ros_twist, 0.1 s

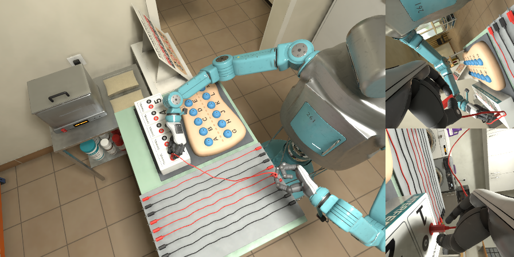R 663 -263 977, 60 20 -77, 1 97 26, 14, tips 15 27 124, 15 67 125, 6 44 72. L 433 48 1103, 66 -66 -36, 71 71 -1, 1, tips 18 -34 107, 19 -56 108, 6 -45 63. Base. Camera 757 87 1896, -22 -39 -89, -83 56 -3

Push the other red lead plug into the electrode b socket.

right_twist: {linear: {x: -0.029, y: -0.013, z: 0.148}, angular: {x: 0.00, y: 0.00, z: 0.00}}
right_gripper: {position: 0.014}
right_thumb: {thumb_x: 0.000, thumb_y: 0.000, thumb_z: 0.000}
right_index: {index_x: 0.000, index_y: 0.000, index_z: 0.000}
right_middle: {middle_x: 0.000, middle_y: 0.000, middle_z: 0.000}
left_twist: {linear: {x: 0.000, y: 0.000, z: 0.000}, angular: {x: 0.00, y: 0.00, z: 0.00}}
left_gripper: {position: 0.000}
left_thumb: {thumb_x: 0.000, thumb_y: 0.000, thumb_z: 0.000}
left_index: {index_x: 0.000, index_y: 0.000, index_z: 0.000}
left_middle: {middle_x: 0.000, middle_y: 0.000, middle_z: 0.000}
cmd_vel: {linear: {x: 0.000, y: 0.000}, angular: {z: 0.00}}
